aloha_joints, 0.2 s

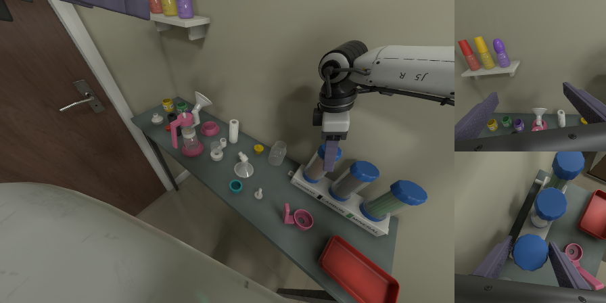R joints 108 10 -112 71 -77 96 147, 526 -130 157, -2 -34 -94, -100 3 1, 71. L joints 32 78 39 141 -95 93 39, 379 345 484, 96 -5 -29, -7 -100 -6, 128. Torso joints 390. Base. Camera 142 32 507, 61 27 -75, 40 -92 0
[0.558, 1.367, 0.689, 2.461, -1.661, 1.631, 0.678, 1.00, 1.880, 0.167, -1.959, 1.232, -1.348, 1.669, 2.572, 0.55, 0.390, 0.000, 0.000, 0.000]

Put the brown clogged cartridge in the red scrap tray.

[0.559, 1.367, 0.691, 2.462, -1.659, 1.632, 0.678, 1.00, 1.882, 0.173, -1.958, 1.238, -1.343, 1.668, 2.609, 0.24, 0.390, 0.000, 0.000, 0.000]
